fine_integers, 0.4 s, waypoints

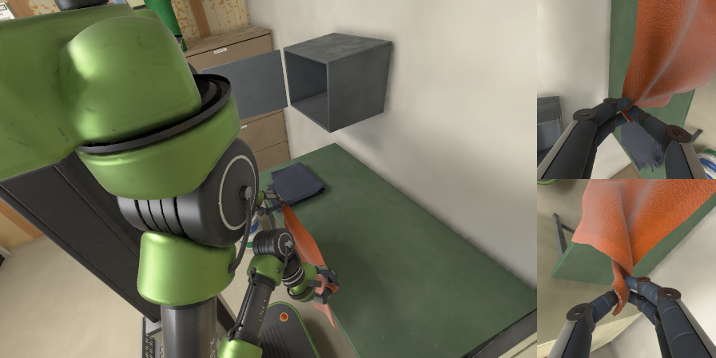R 281 -173 270, 68 0 -73, 51 72 47, 0, tips 0 -6 145, 12 4 146, -12 3 147. L 281 177 274, 81 0 -58, -58 0 -81, 0, tips 0 10 144, 12 -3 146, -12 -4 147. Base. Camera 110 -459 935, 18 76 -63, 91 -36 -18
28079,-17311,27010,9113,22500,3589,0,0,-606,14489,1151,384,14610,-1152,340,14725,28073,17720,27365,-16499,16519,-8462,0,0,991,14447,1152,-298,14616,-1151,-357,14686,0,0,0

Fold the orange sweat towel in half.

28153,-17361,23959,5790,24804,1787,0,0,1957,12911,1152,-1556,13539,-1152,-1898,13460,28094,17647,24768,-17145,17169,-7781,5,0,-1466,13069,1151,1588,13573,-1152,1675,13549,-5,-6,-1
